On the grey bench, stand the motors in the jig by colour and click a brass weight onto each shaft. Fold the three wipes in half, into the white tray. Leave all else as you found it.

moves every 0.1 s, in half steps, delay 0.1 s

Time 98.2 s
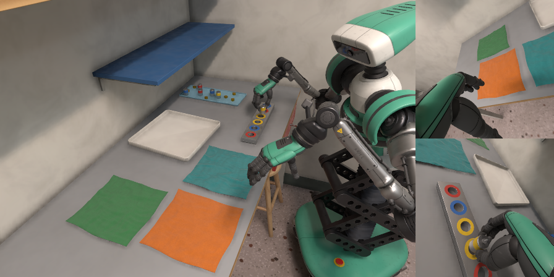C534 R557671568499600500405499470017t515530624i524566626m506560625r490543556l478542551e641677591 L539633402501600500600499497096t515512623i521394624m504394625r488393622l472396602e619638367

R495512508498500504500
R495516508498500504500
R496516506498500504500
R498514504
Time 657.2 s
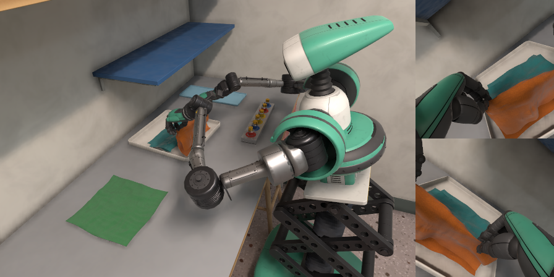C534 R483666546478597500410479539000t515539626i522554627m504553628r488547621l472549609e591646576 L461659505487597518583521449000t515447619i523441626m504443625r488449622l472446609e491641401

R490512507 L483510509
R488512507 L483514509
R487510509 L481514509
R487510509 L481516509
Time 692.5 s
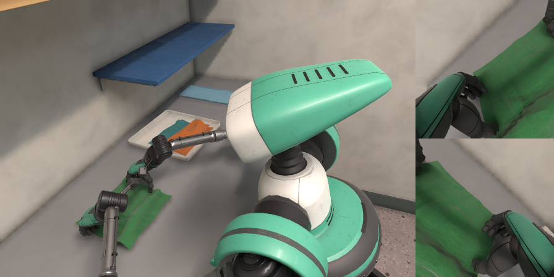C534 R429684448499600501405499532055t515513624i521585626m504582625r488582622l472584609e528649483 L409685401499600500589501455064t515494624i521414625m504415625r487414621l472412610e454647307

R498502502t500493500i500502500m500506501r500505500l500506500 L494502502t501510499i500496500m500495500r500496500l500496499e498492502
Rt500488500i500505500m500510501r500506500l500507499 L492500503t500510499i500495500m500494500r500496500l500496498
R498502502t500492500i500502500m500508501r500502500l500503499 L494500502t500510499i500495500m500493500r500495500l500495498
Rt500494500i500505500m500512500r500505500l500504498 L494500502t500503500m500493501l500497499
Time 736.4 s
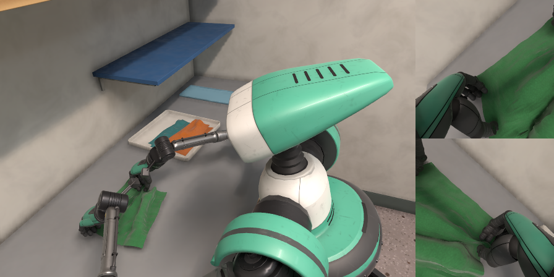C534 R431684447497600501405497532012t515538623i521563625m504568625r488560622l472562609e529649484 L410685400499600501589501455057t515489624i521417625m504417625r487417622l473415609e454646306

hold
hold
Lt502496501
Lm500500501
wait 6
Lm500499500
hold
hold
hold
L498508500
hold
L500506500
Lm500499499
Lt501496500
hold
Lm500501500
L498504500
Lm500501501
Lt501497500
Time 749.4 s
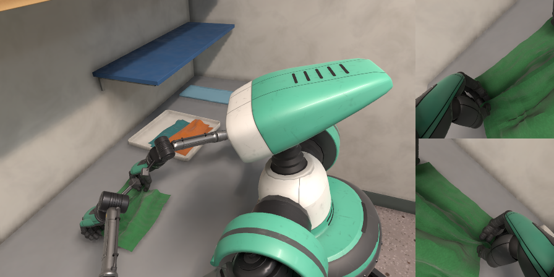C534 R431684447497600501405497532012t515538623i521563625m504567625r488560622l472562609e529649484 L410686400499600500589501455002t516458622i521441624m505440624r487443622l472441610e454646306

Lr500502500l500502500
Lt500503501
Lm499500500r500502499l500502500
hold
Rt500497501 Ll500500499
R502506500t500495501m500497500r500502500l500502500 L500500500t500504501i500499501m500499501r500496500l500496500
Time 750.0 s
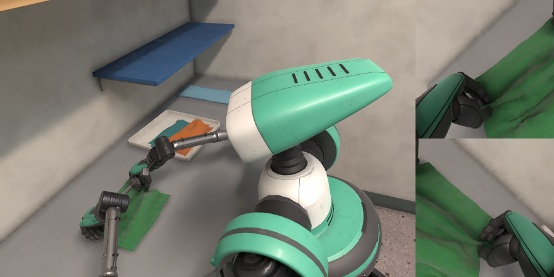C534 R431684447497600501405497532012t515538623i521563625m504567625r488560622l472562609e529649484 L410685400499600500589501455005t515462623i521441625m504441624r487446621l472444609e454646306

R502504500t500493501m500496500r500503499l500503500 Lt500506501i500498501m500498501r500493500l500493500
R502502500r500503499l500503500
R502500498t499493501m500496500r500502500 Lt500506501i500497501m500498501l500496500
R502500498t499494501m500496500 Lm500498501
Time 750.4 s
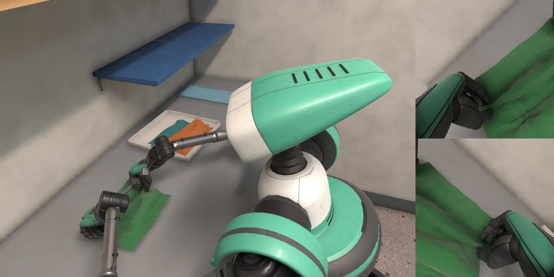C534 R431684447498600501405497532016t515533624i521563625m504565625r488563621l472565609e529649484 L410685400499600500589501455010t515465624i521440625m504440625r487439621l472437609e454646306

Rt499494501 Lt500505501i500497500m500498500
R502500500 Lm500498500
Rm499499500 Lm500498500
L502500500m500499500
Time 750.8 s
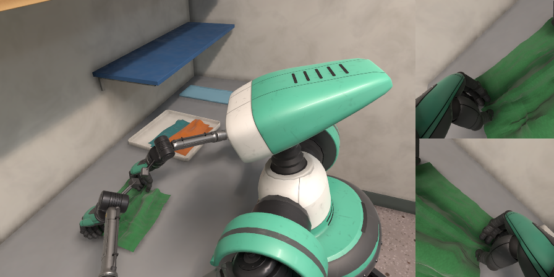C534 R431684447498600501405498532018t515529624i521563625m504562625r488564622l472565609e529649484 L410685400499600500589501455014t515467624i521438625m504438625r487439621l472436609e454646306

R500500500m499500500 Li500501500m501500500
Rt500502500i500498500m500496499r500496500l500497500 Lt500499500i500503500m500503500r500503500l500504500
Rt500505500i500496500m501494500r500495500l500495500 Lt500496500i500505500m500505500r500504500l500506500
Rr500494500 Lt500495500i500505500r500504500
Rt500506500i500496500m500495500r500494500l501495500 Lt500495500i500505500m500505500r500504500l501506500
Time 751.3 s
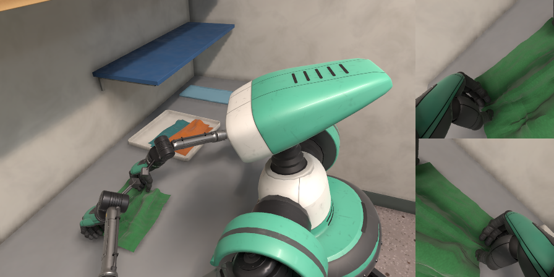C534 R431684447498600501405498532011t515532625i521560625m504557625r488559622l472561609e529649484 L410685400499600500589501455009t515466625i521442625m504442625r487442621l472441609e454646306

Rt500506500i500496501m500495500r500494500l501495500 Lt500494500i500505500m500505500r500504500l501506500
Rt500506500i500496500m500495500r500494500l500495500 Lt500494500i500505500m500505500r500504500l500506500
Rt500507499i500495500m500495500r500494500l500495500 Lt500493500i500506500m500505500r500505500l500506500
Rt500507500i500494500m500494500r500494500l500495500 Lt500492499i500506499m500505500r500505500
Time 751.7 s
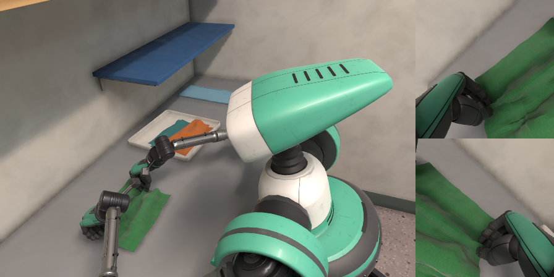C534 R431683447498600501405498532002t515537625i521555625m504552626r488552622l472555609e529649484 L410685400499600500589501455001t515463626i521446626m504447626r487447621l472448610e454646306

Rt500507499m500494499l500495500 Lt500492499i500507498m500505500r500505500
Rt501508499i500493498m500497499l500495500 Lt500493498i500505499m500502499r500504500
Ri500495498m500496498 Lt500490497i499506498m500502498
Rt501510497i500495498
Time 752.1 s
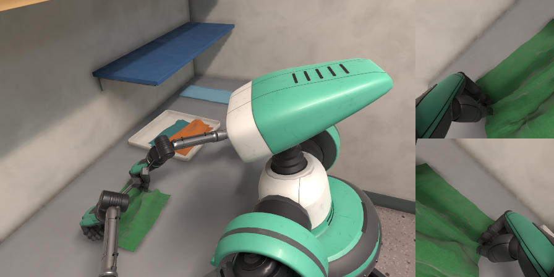C534 R431683447498600501405498532000t514538626i521553626m503551627r488548622l472549609e529649484 L410685400499600500589501455000t515462626i522449626m504449626r487452621l472451609e454646306

Lm500503499
Rm501496498 Lt501489497
hold
hold
R500500500t501511497i499494498 Lt501487496i500506498
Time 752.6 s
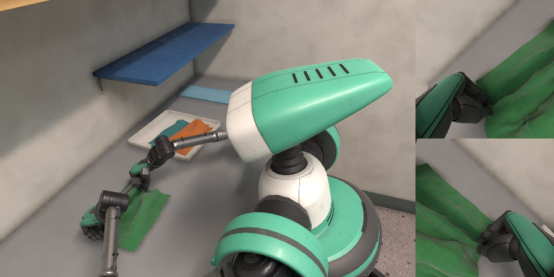C534 R431683447498600501405498532000t515538626i521552626m504550626r488548622l472549609e529649484 L410685400499600500589501455000t515463626i521449626m503449626r487453621l472451609e454646306

Rt502516494i499491497m500494497 L500500500t502482494i499509497m501504498
R500496500t502522492i499488496m501493497 L500498500t502476491i499512495m501506497
R498494500 L500496500
R500490500m501493497 L500490500
R500488500 L500486500
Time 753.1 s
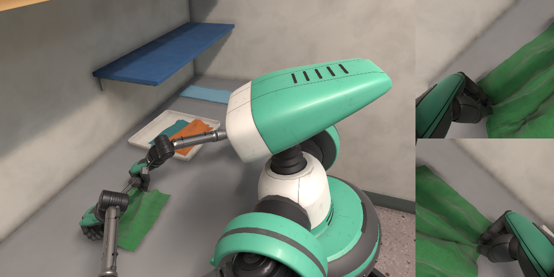C534 R431682447498600501405498532000t515539625i522551626m504550627r488548622l472549609e529649484 L410684400499600500589501455000t515461626i523449626m504449626r487453621l472451609e454646306

R500484500m500493496 L500482500
R500482500i498489495 L500482500
R500478498 L500478500
R500474500t502522492 L500476500
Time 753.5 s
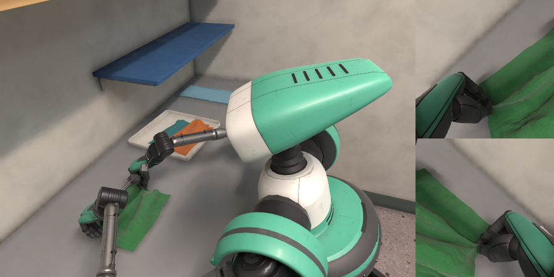C534 R431679447498600501405498532000t514540625i521552626m504549626r488548622l472549609e528648484 L410681400499600500589501455000t515461625i523449626m504449626r487453621l472451609e453645307

R500474500i499487495 L500474500e494484498
R500476500 L502474498
R500478498 L500476498
R500478500e494486502 L500480500
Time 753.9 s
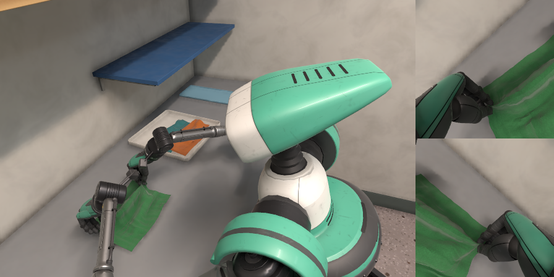C534 R431674447498600501405498532000t514540625i521553626m504550626r488548622l472549609e527646484 L410676400499600500589501455000t515461625i523449626m504449626r487453621l472451609e452642307

R500486500 L500488500
hold
hold
hold
R502494500500500502500 L502494500502500502500
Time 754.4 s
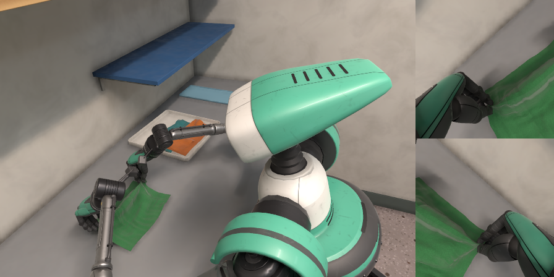C534 R431672447498600501405498532000t514540625i521553626m504550626r488548622l472549609e527645484 L410674400499600500589501455000t515461625i523449626m504449626r487453621l472451609e452642307

R504488500498500504500 L504488498504500502500
R506478500498500506500 L506478498506500504500
R506472498499500508500 L508472495508502503500
R508464497497500512500 L510464495510502505500
